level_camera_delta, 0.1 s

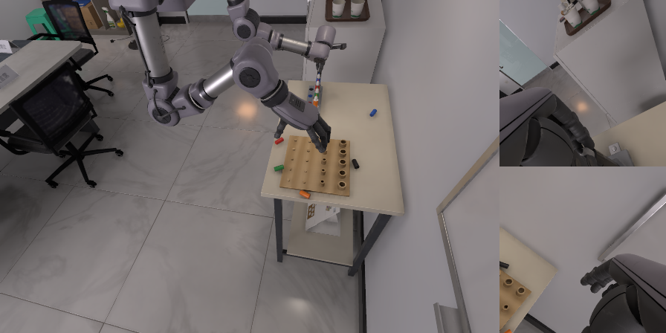R 81 492 493, 0 100 0, 97 0 -23, 96, tips 15 -12 123, 26 105 124, 5 106 125, -16 106 122, -40 102 103. L 265 715 1167, -1 100 0, -5 0 -100, 7, tips 15 -35 124, 21 -55 126, 5 -58 126, -11 -40 61, -27 -38 55. Base. Camera 849, -8 77 63, 100 10 0

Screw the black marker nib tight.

R500500500500500500500 L499501500500560499493t501486495i499509497m500508496r500499497l500500499 B500500500
